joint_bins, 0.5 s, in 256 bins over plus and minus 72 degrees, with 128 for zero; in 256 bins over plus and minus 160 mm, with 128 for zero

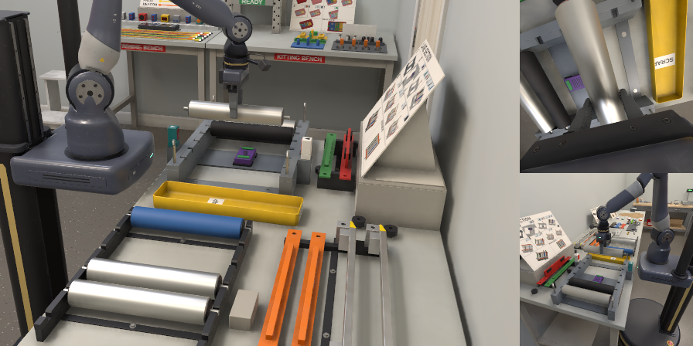R joints -24 22 101 -1 57 25, 403 151 193, 0 -1 -100, -1 -100 1, 50. Torso joints 570. Base. Camera 704 -1260 666, -15 90 -42, 98 17 3

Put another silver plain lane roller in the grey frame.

107 149 110 128 126 148 92 128 128 128 128
